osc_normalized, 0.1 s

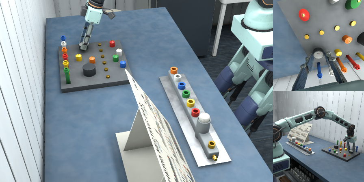R 779 -165 59, 36 1 -93, -1 100 0, 42. Base. Camera 804 1185 834, -15 -77 -62, -98 20 -1

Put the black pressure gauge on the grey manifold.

[0.002, 0.002, 0.034, 0.000, 0.000, 0.000, 0.46, 0.000, 0.000, 0.000]
